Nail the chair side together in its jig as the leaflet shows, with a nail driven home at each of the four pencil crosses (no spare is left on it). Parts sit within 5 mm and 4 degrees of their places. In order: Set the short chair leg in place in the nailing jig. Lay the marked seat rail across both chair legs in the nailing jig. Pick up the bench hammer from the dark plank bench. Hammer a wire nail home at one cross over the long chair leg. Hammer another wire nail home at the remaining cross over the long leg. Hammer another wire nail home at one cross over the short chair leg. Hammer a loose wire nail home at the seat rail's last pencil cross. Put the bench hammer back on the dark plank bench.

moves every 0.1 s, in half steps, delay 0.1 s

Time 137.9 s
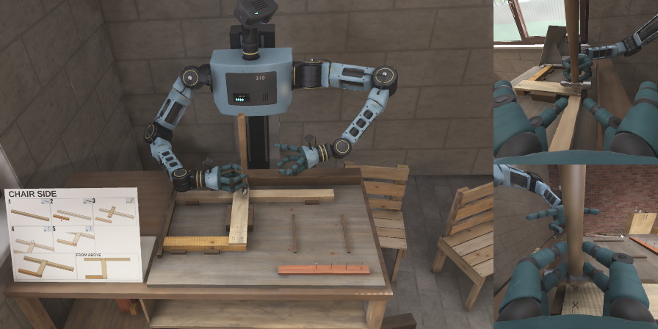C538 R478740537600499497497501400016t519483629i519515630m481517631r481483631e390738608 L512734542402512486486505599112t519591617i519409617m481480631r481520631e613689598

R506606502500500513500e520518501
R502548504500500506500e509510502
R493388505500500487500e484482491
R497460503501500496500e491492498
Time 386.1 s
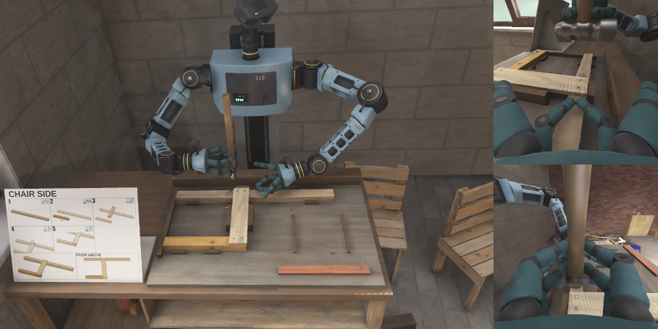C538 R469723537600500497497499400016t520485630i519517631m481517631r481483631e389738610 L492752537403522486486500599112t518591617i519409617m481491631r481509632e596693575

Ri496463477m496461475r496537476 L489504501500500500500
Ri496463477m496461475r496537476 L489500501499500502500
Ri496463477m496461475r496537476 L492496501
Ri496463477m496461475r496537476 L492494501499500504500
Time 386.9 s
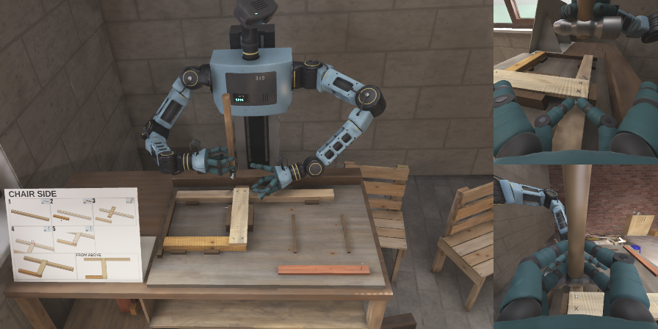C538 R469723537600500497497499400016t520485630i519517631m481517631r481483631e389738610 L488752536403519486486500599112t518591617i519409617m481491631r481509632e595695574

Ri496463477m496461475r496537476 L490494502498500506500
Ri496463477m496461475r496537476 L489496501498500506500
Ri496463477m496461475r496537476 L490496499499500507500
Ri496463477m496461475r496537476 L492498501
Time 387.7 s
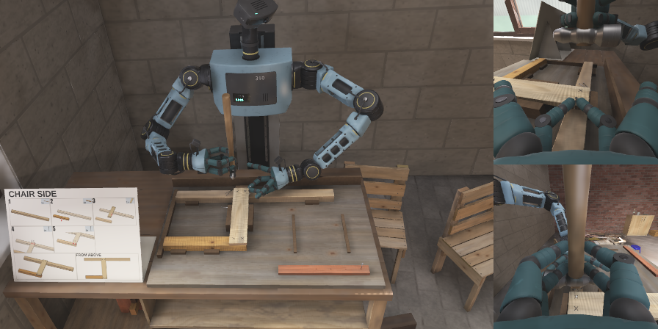C538 R469723537600500497497499400016t520485630i519517630m481517631r481483631e389738610 L485751536402513486486500599112t518591617i519409617m481492631r481508632e593698573

Ri496463477m496461475r496537476
Ri496463476m496461474r496537476
Ri496463476m496461474r496537476
Ri496463477m496461475r496537476
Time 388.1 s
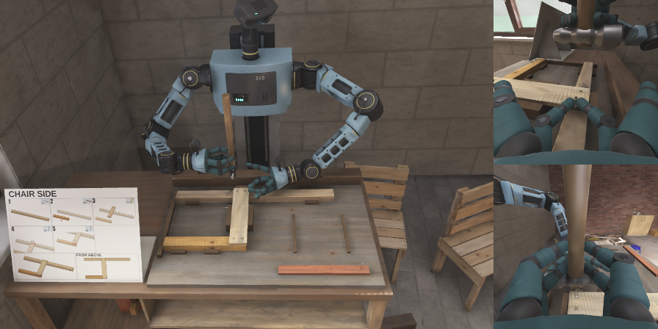C538 R469723537600500497497499400016t520485630i519517630m481517631r481483631e389738610 L485751536402513486486500599112t518591617i519409617m481492631r481508632e593698573

Ri496463477m496461475r496537476
Ri496463476m496461474r496537476 L497500503
Ri496463476m496461474r496537476
Ri496463476m496461474r496537476 L497500503
Ri496463477m496461475r496537476 L497500503499500502500
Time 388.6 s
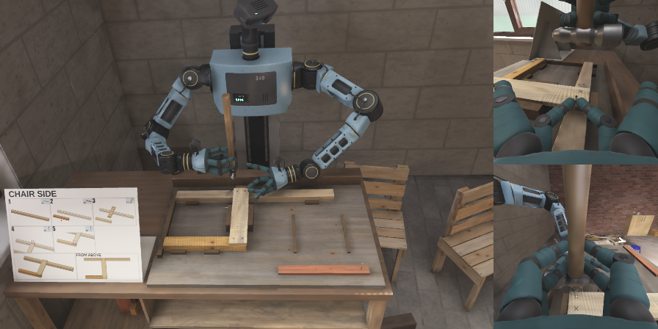C538 R469723537600500497497499400016t520485630i519517630m481517631r481483631e389738610 L484751536402513486486500599112t518591617i519409617m481492631r481508632e593698573

Ri496463477m496461475r496537476 L496502502
Ri496463476m496461474r496537476
Ri496463476m496461474r496537476 L499502502
Ri496463476m496461474r496537476
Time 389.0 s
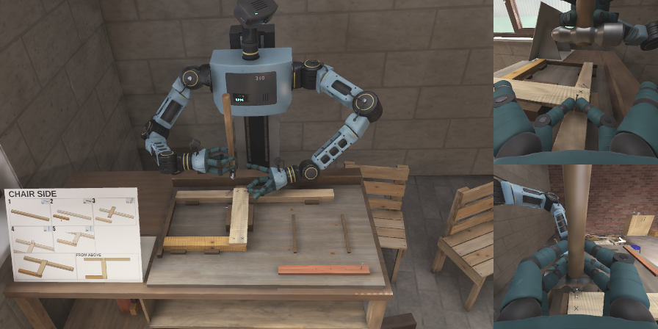C538 R469723537600500497497499400016t520485630i519517630m481517631r481483631e389738610 L484752536402512486486500599112t518591617i519409617m481492631r481508632e592699572

Ri496463477m496461475r496537476
Ri496463476m496461474r496537476
Ri496463476m496461474r496537476
Ri496463476m496461474r496537476
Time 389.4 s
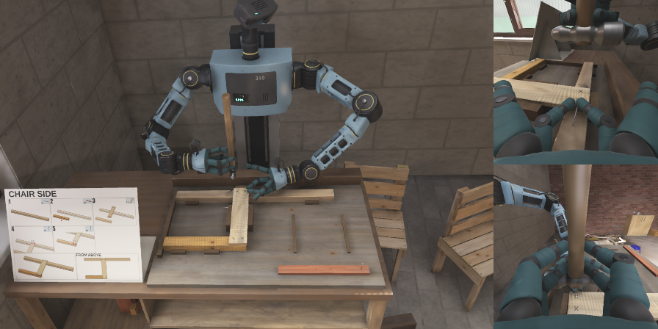C538 R469723537600500497497499400016t520485630i519517630m481517631r481483631e389738610 L484752536402512486486500599112t518591617i519409617m481492631r481508632e592699572

Ri496463476m496461474r496537476
Ri496463476m496461474r496537476
Ri496463476m496461474r496537476
Ri496463476m496461474r496537476 L500496503500500497500
Ri496463476m496461474r496537476 L500494503501502493500
Ri496463476m496461474r496537476 L502494501502504486500
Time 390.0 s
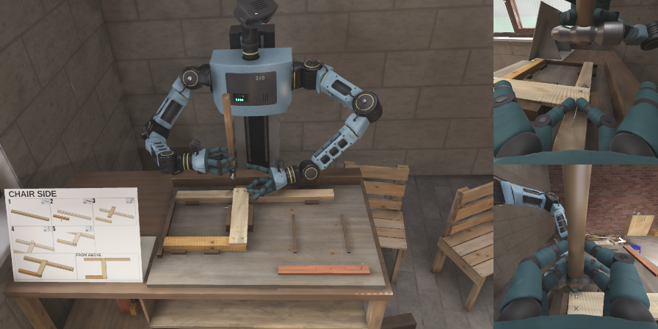C538 R469723537600500497497499400016t520485630i519517630m481517631r481483631e389738610 L484752536402512486486500599112t518591617i519409617m481492631r481508632e592699572

Ri496463476m496461474r496537476 L502494501503506479500
Ri496463476m496461474r496537476 L502496501503506471500
Ri496463476m496461474r496537476 L502494501503506469500
Ri496463476m496461474r496537476 L502496501502508467500
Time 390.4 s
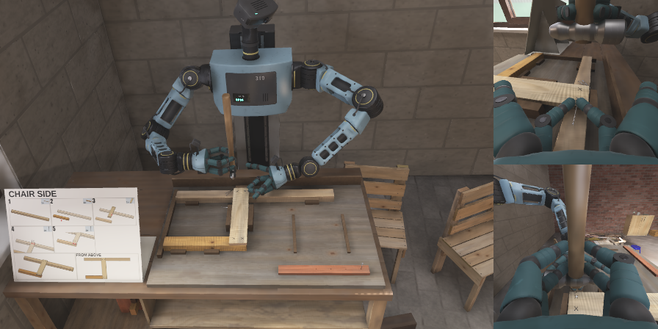C538 R469723537600500497497499400016t520485630i519517630m481517631r481483631e389738610 L484752536404526490489500599112t518591617i519409617m481492631r481508632e590689570

Ri496463476m496461474r496537476 L502496501502508470500
Ri496463476m496461474r496537476 L502496501502508470500
Ri496463476m496461474r496537476 L502496501502506470500
Ri496463476m496461474r496537476 L502498501501506474500
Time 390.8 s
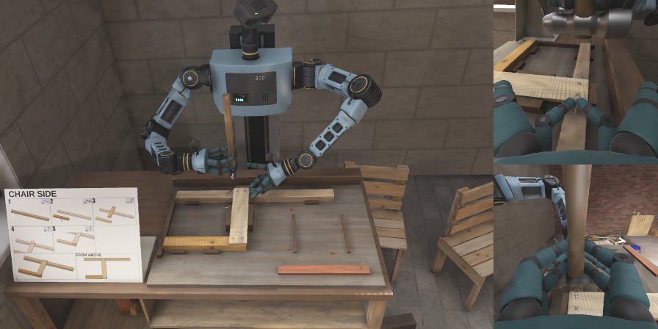C538 R469723537600500497497499400016t520485630i519517630m481517631r481483631e389738610 L484751536410544495494500600112t518591617i519409617m481492631r481508632e584676568

Ri496463476m496461474r496537476 L502498501502504483500
Ri496463476m496461474r496537476 L502498501501502490500
Ri496463476m496461474r496537476
Ri496463476m496461474r496537476
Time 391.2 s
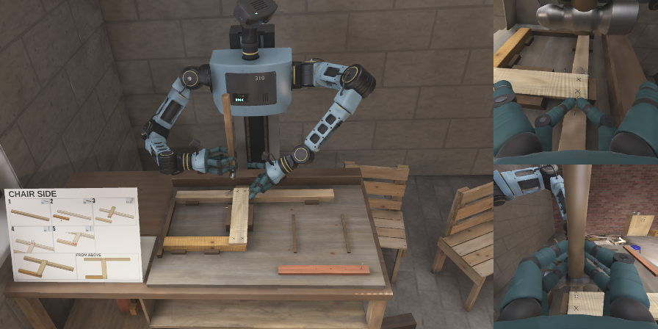C538 R469723537600500497497499400016t520485630i519517630m481517631r481483631e389738610 L485751536415553497496500600112t518591617i519409617m481492631r481508632e579670567

Ri496463476m496461474r496537476 L500498503
Ri496463476m496461474r496537476
Ri496463476m496461474r496537476 Lm500494500r500506500
Ri496463476m496461474r496537476
Ri496463476m496461474r496537475 Lm500495500
